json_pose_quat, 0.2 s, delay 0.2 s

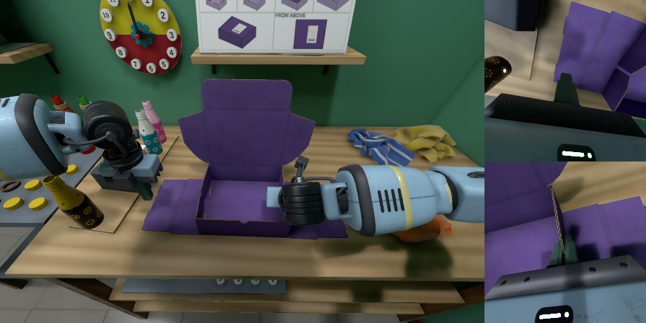R 550 -117 808, 65 -3 -76, -5 -100 0, 3. L 509 245 861, 0 0 -100, -1 -100 0, 0. Base. Head 0 43. Camera 215 1 1252, 73 0 -68, 0 -100 0
{"right": {"position": [0.550, -0.117, 0.808], "rotation": [0.009, 0.937, -0.024, 0.349], "gripper": 0.003}, "left": {"position": [0.509, 0.245, 0.861], "rotation": [0.001, -1.000, 0.004, 0.001], "gripper": 0.000}, "base": [0.000, 0.000, 0.000], "head": [0.001, 0.752]}

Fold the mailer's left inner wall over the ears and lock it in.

{"right": {"position": [0.553, -0.118, 0.794], "rotation": [0.012, 0.932, -0.023, 0.362], "gripper": 0.002}, "left": {"position": [0.501, 0.280, 0.814], "rotation": [0.002, -1.000, 0.004, 0.002], "gripper": 0.004}, "head": [-0.002, 0.751]}
